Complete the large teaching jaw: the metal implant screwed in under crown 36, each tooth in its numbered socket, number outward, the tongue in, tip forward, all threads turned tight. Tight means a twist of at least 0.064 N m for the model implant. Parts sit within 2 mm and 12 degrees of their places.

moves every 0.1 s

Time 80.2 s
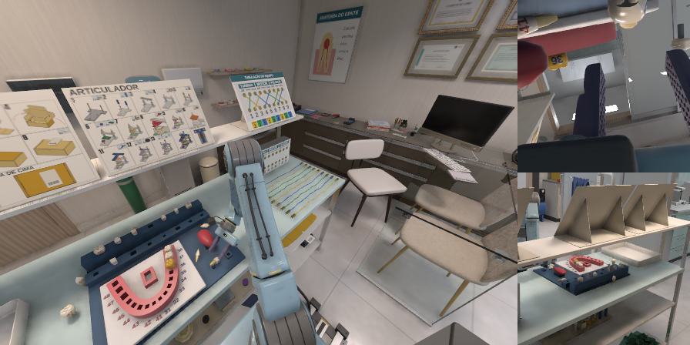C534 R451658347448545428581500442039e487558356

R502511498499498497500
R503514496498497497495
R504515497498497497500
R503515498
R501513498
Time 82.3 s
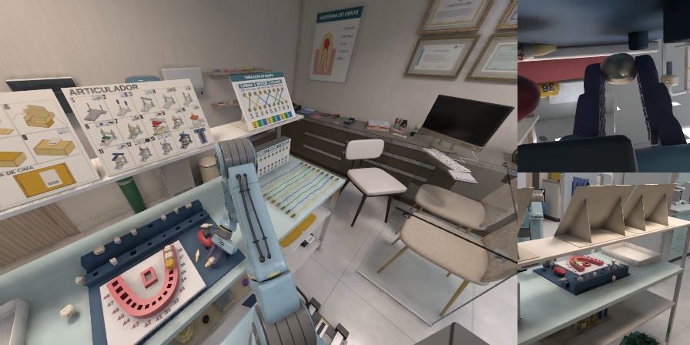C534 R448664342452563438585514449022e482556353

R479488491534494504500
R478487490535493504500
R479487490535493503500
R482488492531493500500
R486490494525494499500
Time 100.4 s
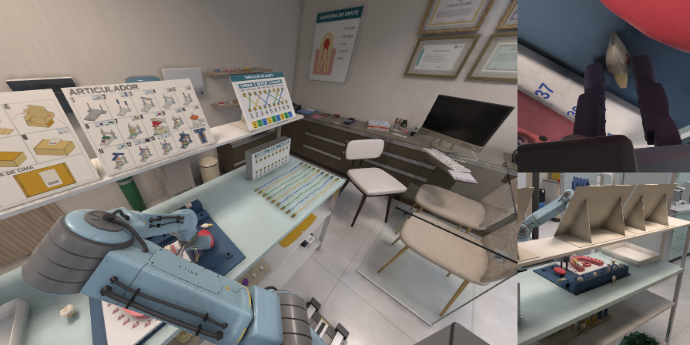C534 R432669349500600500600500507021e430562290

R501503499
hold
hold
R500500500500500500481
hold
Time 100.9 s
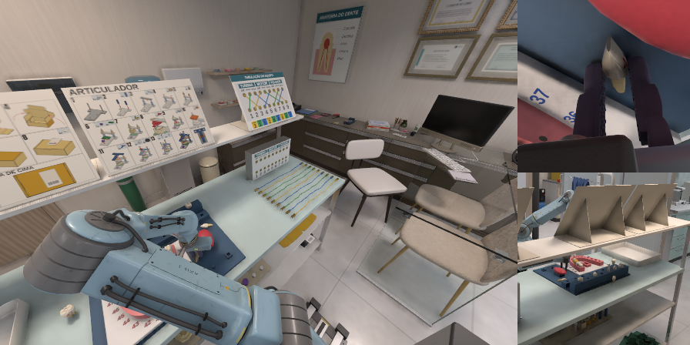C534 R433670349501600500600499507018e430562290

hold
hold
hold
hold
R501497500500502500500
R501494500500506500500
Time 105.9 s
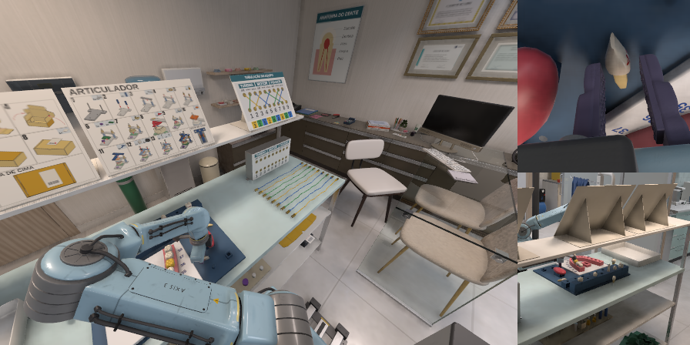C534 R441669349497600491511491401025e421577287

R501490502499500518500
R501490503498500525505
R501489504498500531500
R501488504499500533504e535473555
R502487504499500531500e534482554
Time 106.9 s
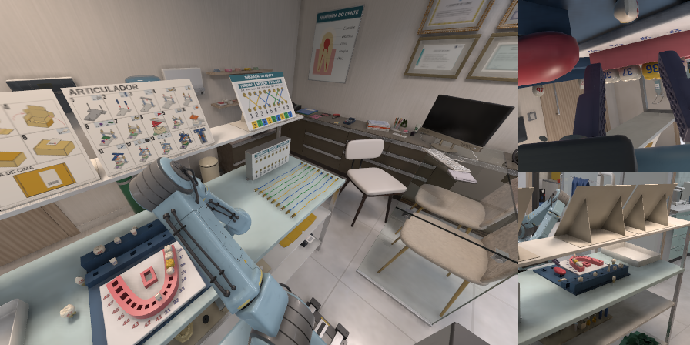C534 R441659352426567490514500401038e446558325

hold
R500500500500500500500
hold
hold
hold
R500503498499500500495
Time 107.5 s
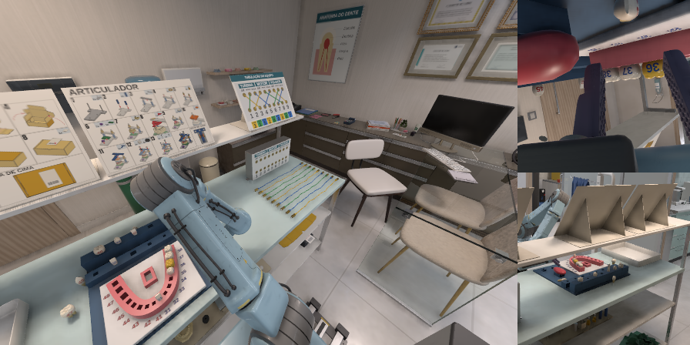C534 R441659352426567489514500401041e446558325

R500507497499501500487
R499510496498501499500
R499512494498501499491
R500514495
R500515496499500500500
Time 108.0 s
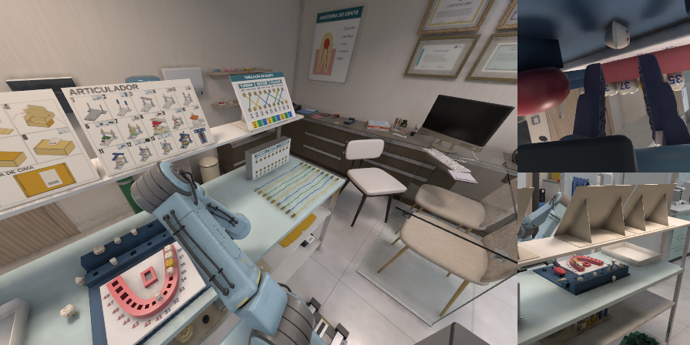C534 R441665350427567489513497401025e444562328

R500514497
R500510499499500500495
R501505499
R500502498500500500500
R500501498
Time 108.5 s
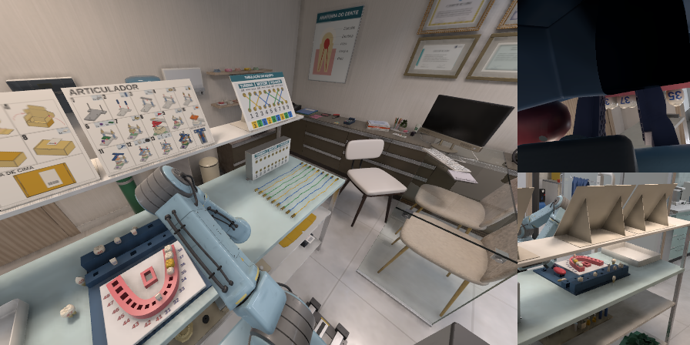C534 R441669349426567488512496401020e442566330

hold
R500501499500500500480
hold
R500501499
hold
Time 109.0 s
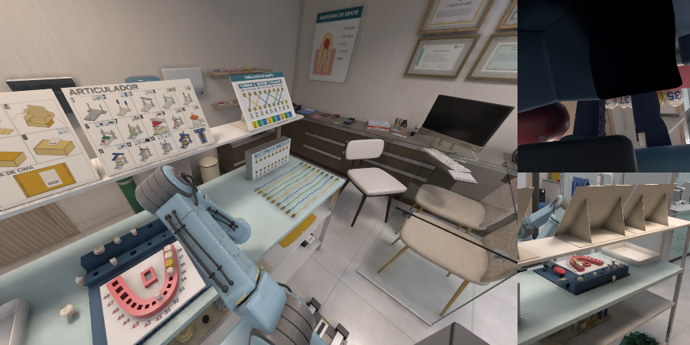C534 R441669349426566489512496401016e442566331

hold
hold
R500494498500500499500
R498486497501499497500
R493478491506498493500e503469461
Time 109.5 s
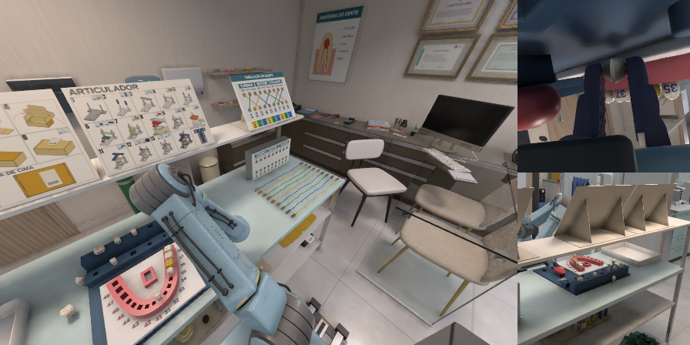C534 R440665347429569489513497401016e442563327

R489476485511496488500e508458443
R487478481513495484500e512457434
R486483480512495482500e516463436
R486485480512495482500e521468441
R487486481512495482500e519477446
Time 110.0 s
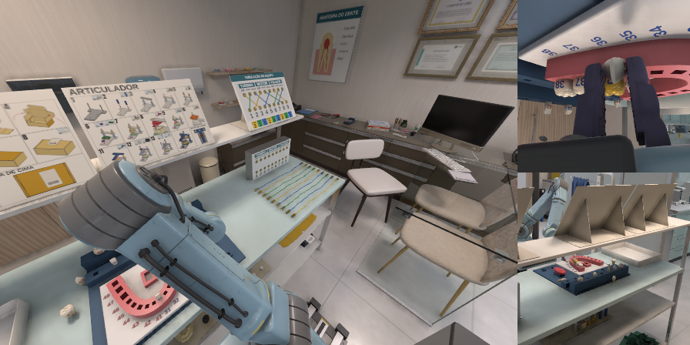C534 R434656338451587499524513404016e450543295

R487488481511495482500e514485450
R487489481511494483500
R487489483510494483500
R487489483509494484500
R487489483509494484500
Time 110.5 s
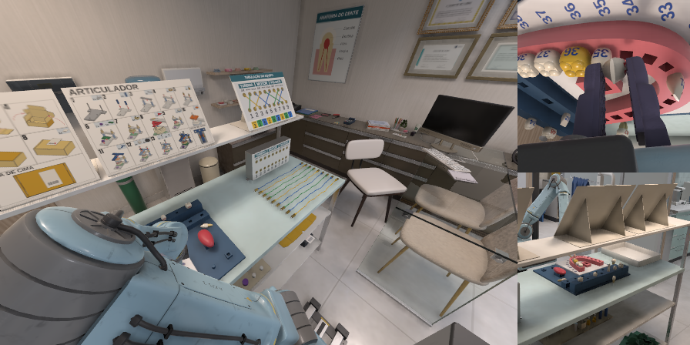C534 R427649327483597515542521412016e454539269

R488488482509494483500
R486486478509494479500
R485485475509493476500
R483487473510492473500
R482492471509491470500
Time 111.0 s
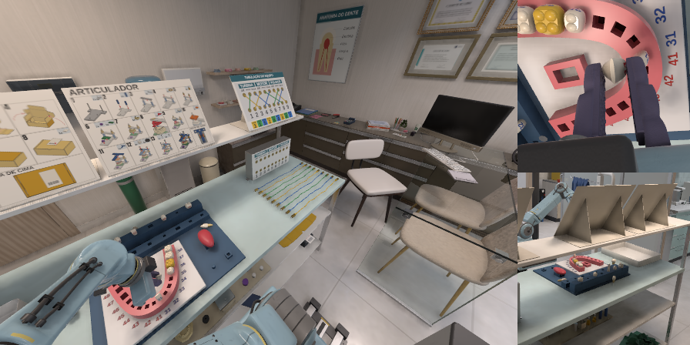C534 R419641314521592532562513423016e447557237

R482504472508492471500
R487520479505495478500e480537485
R493528489502497487500
R497525495
R499516497500500498500
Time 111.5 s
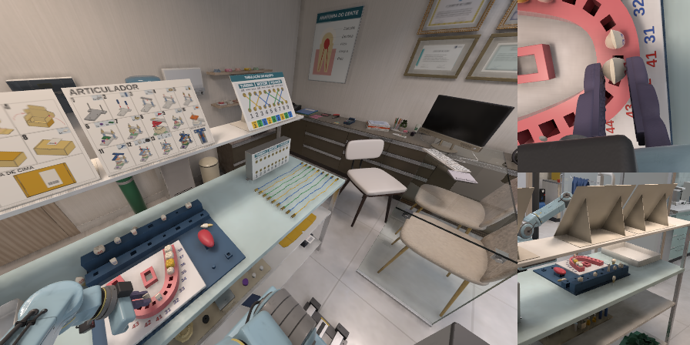C534 R414651306544580541570499428016e439575229

R500507500
hold
hold
hold
R501500500500502501500
R501500500500503502500
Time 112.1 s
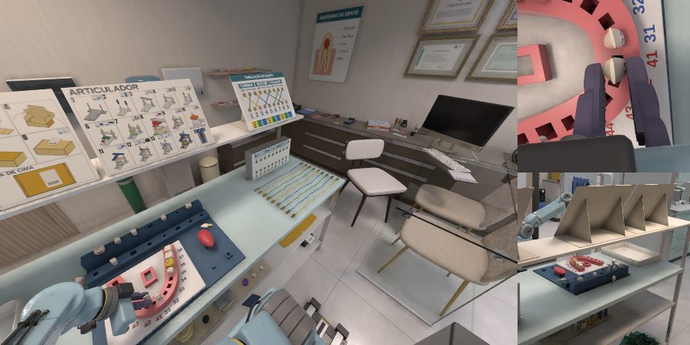C534 R414652306544580541569498428016e438576229

R501500501500504502500
R501500501500504502500
R501500500
hold
hold
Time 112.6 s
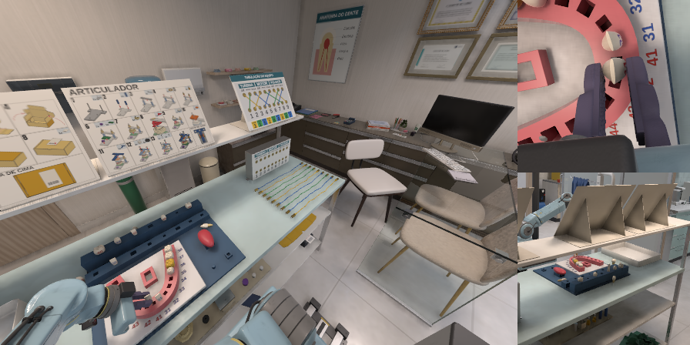C534 R414652306544581538565501424016e438576229

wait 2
R500502500
R500503500
R500505500
R500505500
R500506501
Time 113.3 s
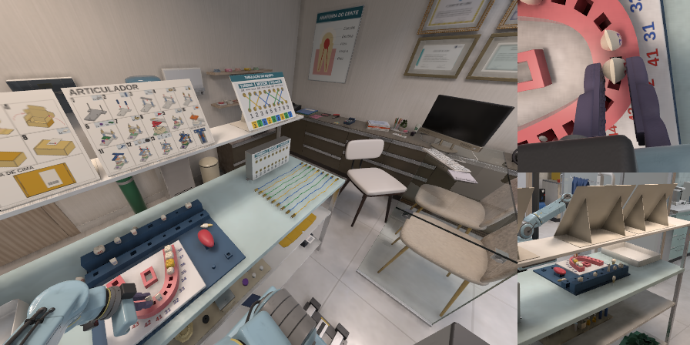C534 R414654306544581538565501424016e437577229

R500506500
R499506500
R499505499
R499506499
R499506499
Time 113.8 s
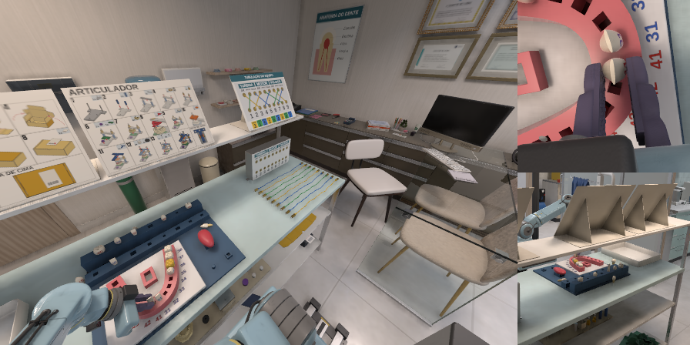C534 R414657307544581538565501424016e436579229

R499506500499500500500
R499506500
R499505499
R500504499
hold
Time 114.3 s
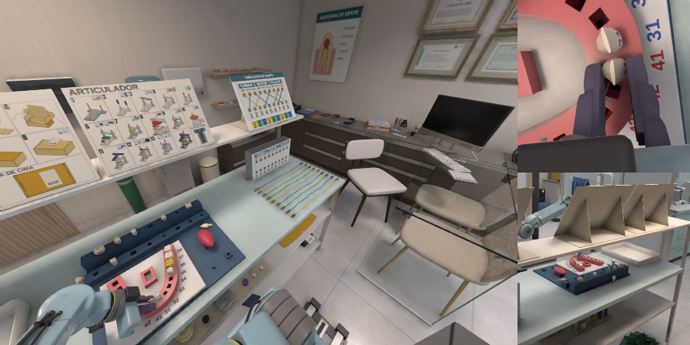C534 R414659307544581538565500424016e435580229

hold
R500501500
hold
hold
R500500500
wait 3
R500500500500500500510
R500500500500500500504
hold
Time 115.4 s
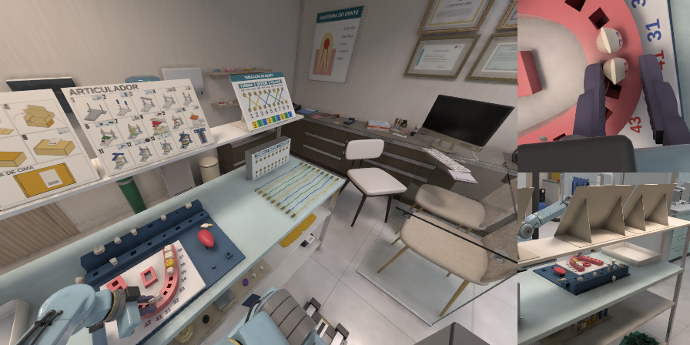C534 R414659307544581538565500424022e435580229

hold
R500500500500500500503
R499501500
R499498501
R500490501
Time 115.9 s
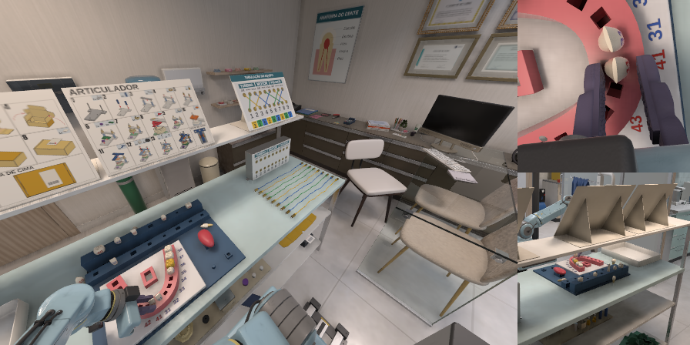C534 R414659307544581538565500424023e435580229

R498483503498497499500
R493479509494489496500
R488480515490481494503
R485486519488475492500
R483492522486471491503
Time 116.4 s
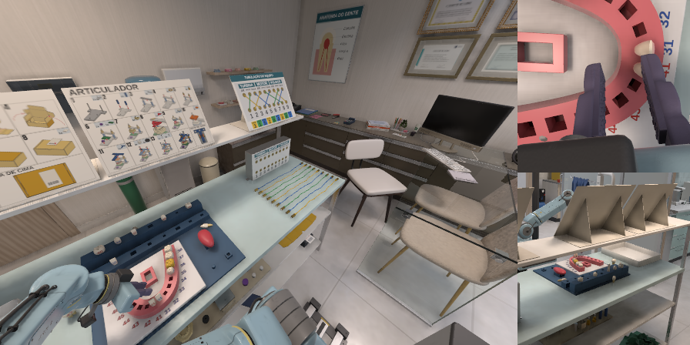C534 R408649314540583538585482450027e436569239

R482497523486470490500
R483499523487470490500
R482501522487470491500
R482501523487470491503
R482501523488469491500
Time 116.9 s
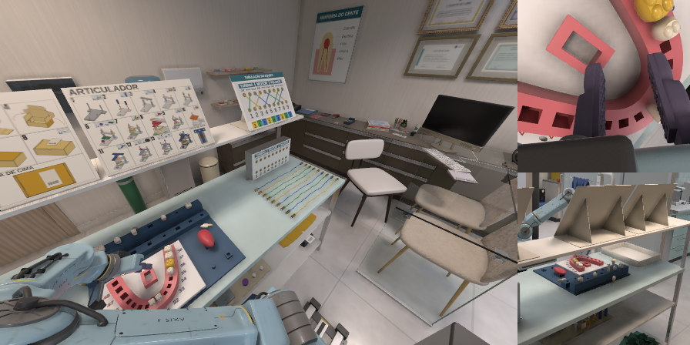C534 R399649327534586537591460510031e433562258

R482501522488468491500
R483501522489469491500
R483501523490469491503
R482501523490468491500
R482501522490469491500
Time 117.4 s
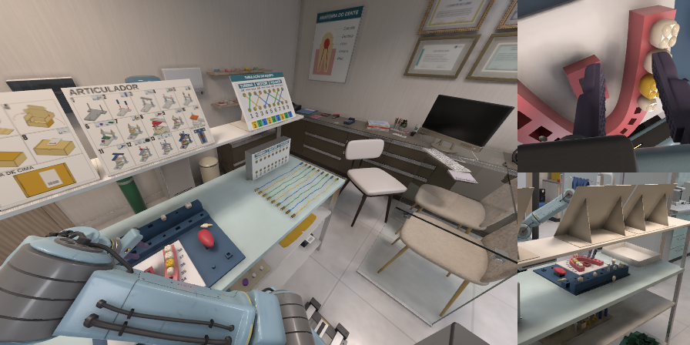C534 R390649338527589537564455563034e431561277

R483501522491469491500e497504526
R483502522492468491503
R482501522492468492500
R482501523492467492500
R483501523493467491500
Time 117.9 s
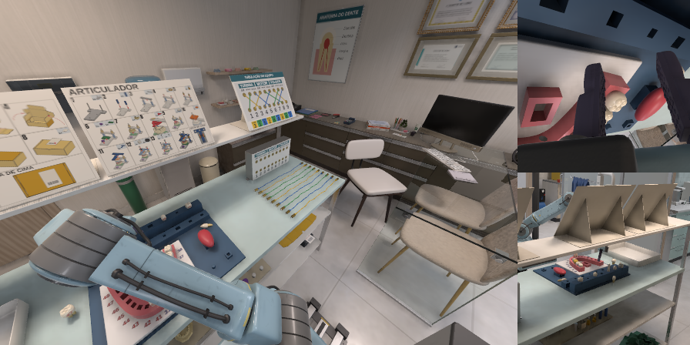C534 R379650351518591536501463593037e429563292

R482502522494467491503
R482502522494468492500
R483501522494468492500
R485501520495471493500
R487501516497476494500
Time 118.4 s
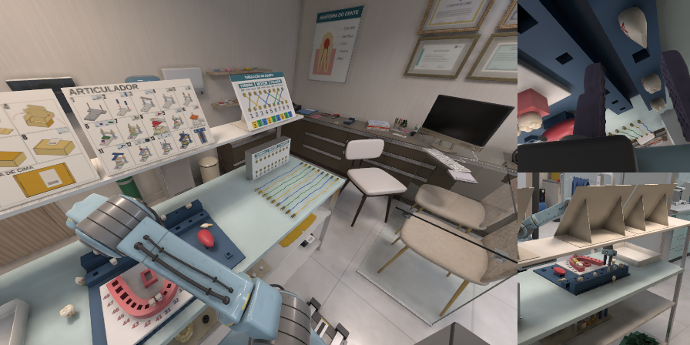C534 R370650363511593535444476580040e429569307

R491501511498483496500
R495501506499489497500
R498500503
hold
hold
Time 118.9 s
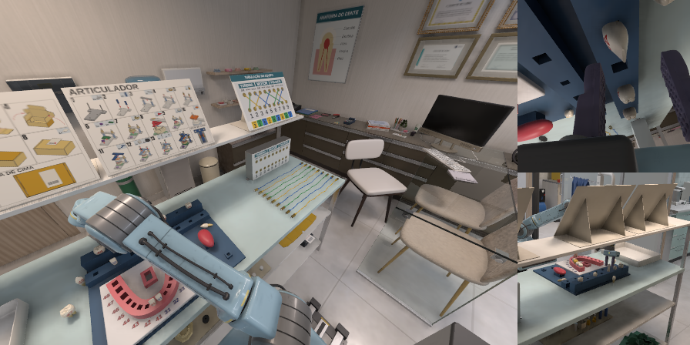C534 R368650366510593536433480571040e428571311

R499502500497499498496
R498505501495499495487
R498509501493499494500
R497512501492498494492
R498513502494498495500
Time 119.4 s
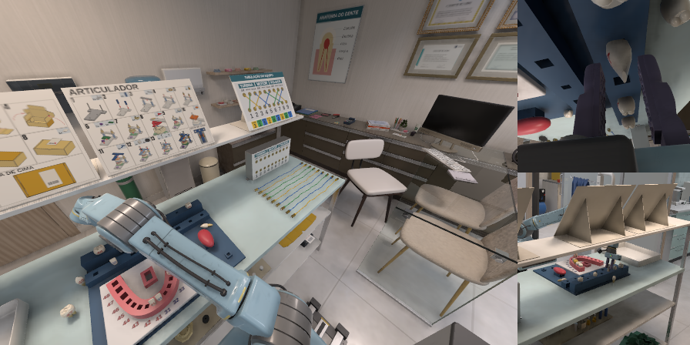C534 R366654366517595526430494571024e426579315

R498514501498499498496
R499508501
R499503501
hold
hold
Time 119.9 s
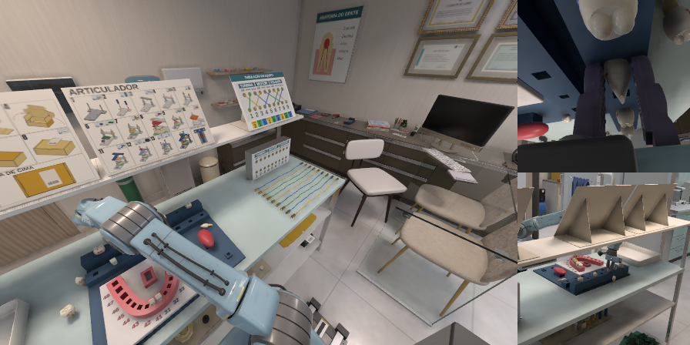C534 R366657366518595525429495570020e425583317

R500500500500500500480
hold
R500500500
hold
hold
hold
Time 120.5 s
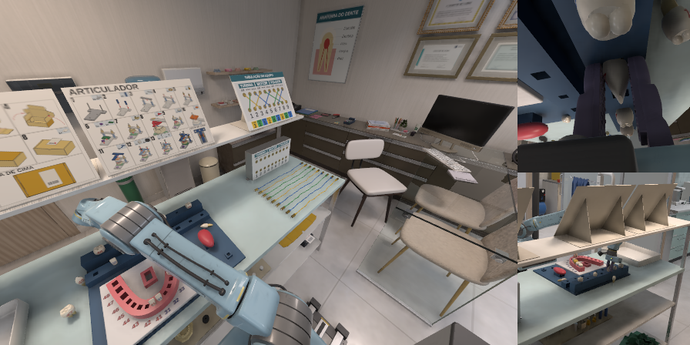C534 R366657366518595525429495570017e425583317

R501494500
R501488500501500501500
R502483498506501506500
R503483495511501510500
R509484487513502512500
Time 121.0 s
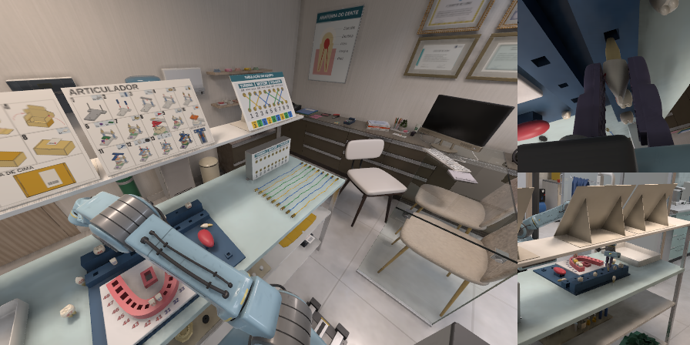C534 R367650365509593536431480570017e428573312

R516488477511504511500
R523493467504507506500
R529498459498509502500e513473470
R531501456495510499500
R531501455494510497500
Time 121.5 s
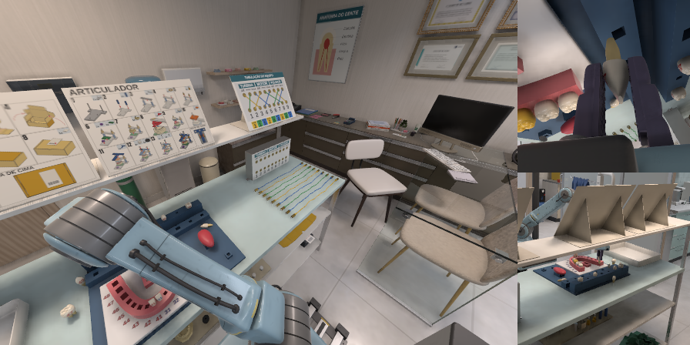C534 R381648345507593537444473579017e436556296

R531501456494509496500
R531501456494509496500
R531501454494510497500
R531501455494510496500
R531501455494510496500
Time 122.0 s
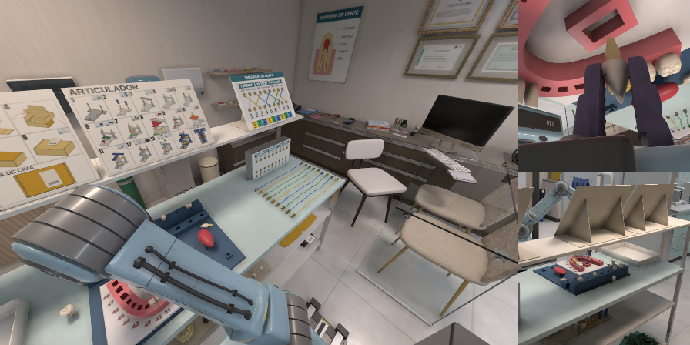C534 R399649320518595525458485590017e444546286

R530502455494510496500
R527503459495509496500
R524504464496508496500
R517506474497505497500
R510508484498503498500
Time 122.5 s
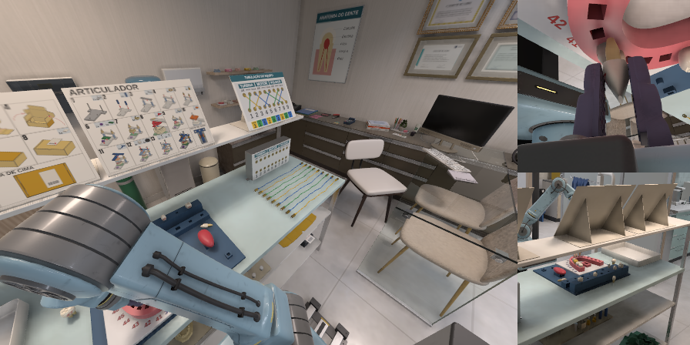C534 R411651302526595515470493595017e450542280

R504506492
hold
hold
hold
R500500501500501499500
R501501501500502498500
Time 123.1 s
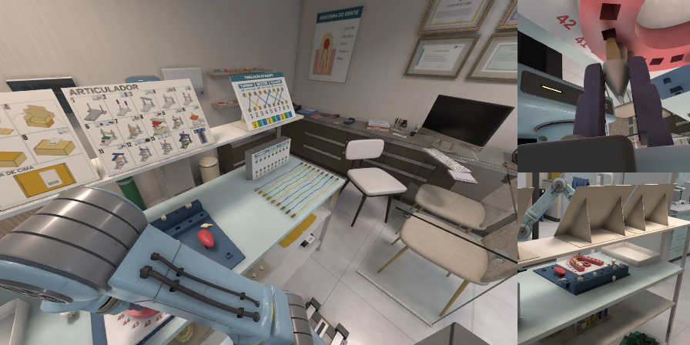C534 R412652301528595514471494596017e449542280

R500503501500502498500
R500505500
R500506500
R501506500
R500505500
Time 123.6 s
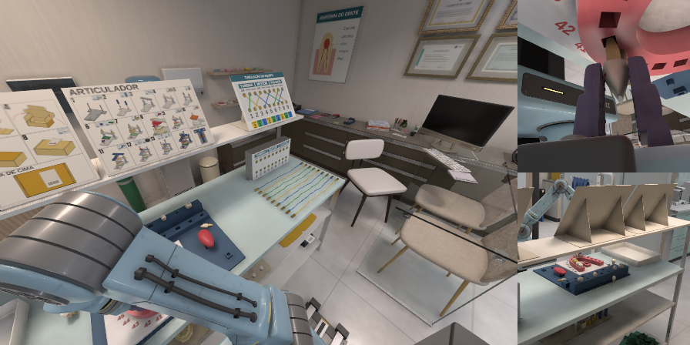C534 R412655301530594514473494596017e447544280

R500505500
R500506500
R500506500
R500506500
R501506501500500499500
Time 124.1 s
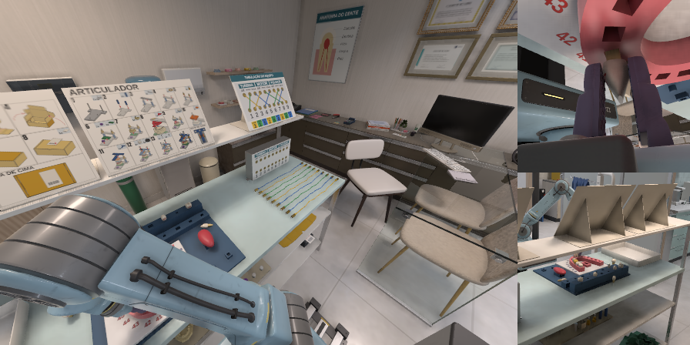C534 R412658301529595514473494596017e445545280

R500506501
R500506501
R500504500
hold
hold
hold
R500500500
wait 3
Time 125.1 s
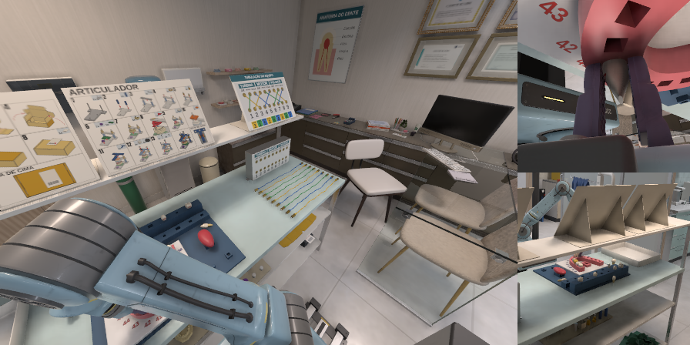C534 R412659301530594514473495596017e444547280

R500500500500500500510
R500500500500500500504
hold
hold
R500500500500500500503
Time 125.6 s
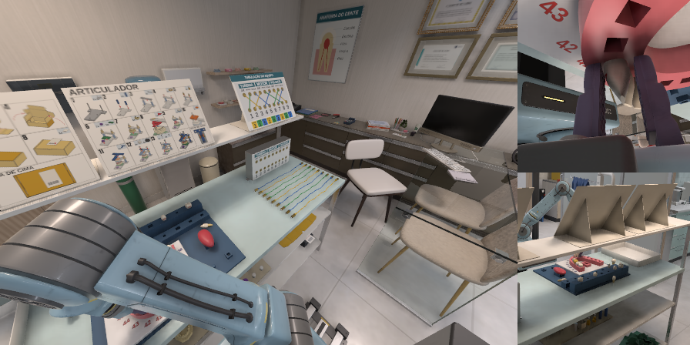C534 R412659301530594514473495596022e444547280

R500501499
R500499498
R500492498
R498483501500500501500
R494474507500501502500
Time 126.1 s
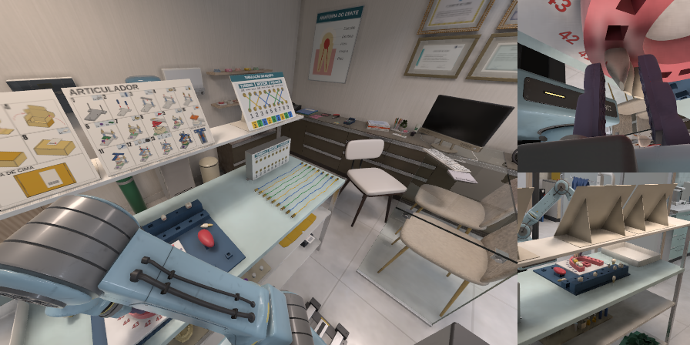C534 R412656301530595514473494596024e446544280

R488473516501502504503
R480480528501504507500
R473490537501505509503
R469499541501505510500
R468504540501505510500
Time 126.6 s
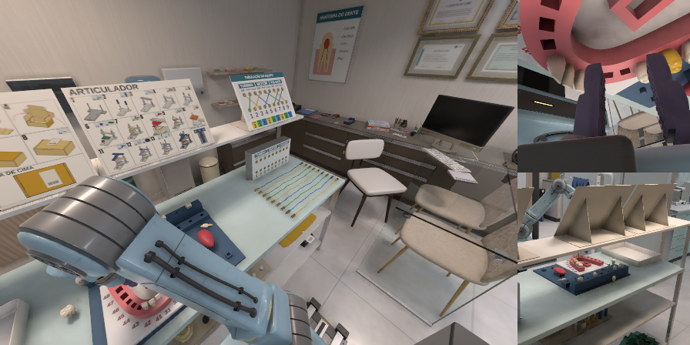C534 R400647316518597514481490598030e448544287

R469507540501506511500
R468507540500506511504
R468506540500505511500
R469507540500505511500
R469507540500505511500
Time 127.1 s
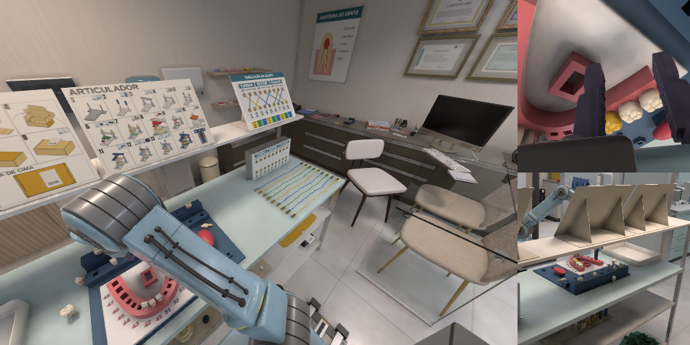C534 R384650336501599513493487599034e441552301

R468507541500506511505e487521524
R468506541500506511500
R468506540499505511500
R468507541499505511500
R469508539499505511504
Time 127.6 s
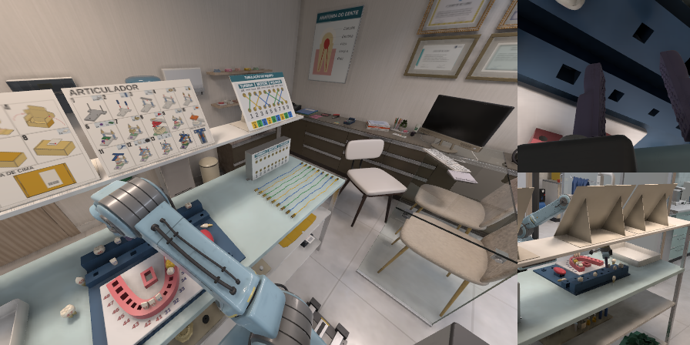C534 R365654361482597513507488599039e435565316

R473508533499505510500
R478509527499504508500
R485510518499503505500
R491509510499501503500
hold
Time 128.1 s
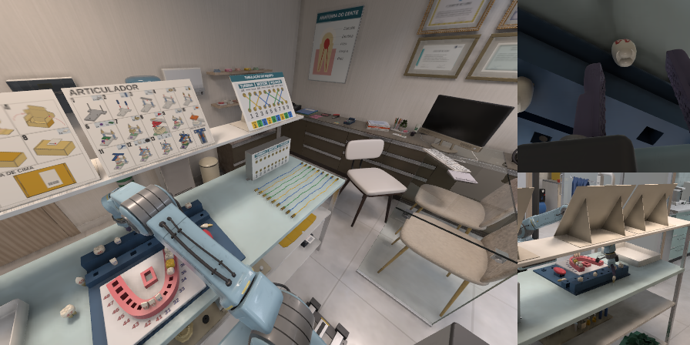C534 R355658374471595512514491599043e432578326

R499502501
hold
hold
hold
R500502500498503497494
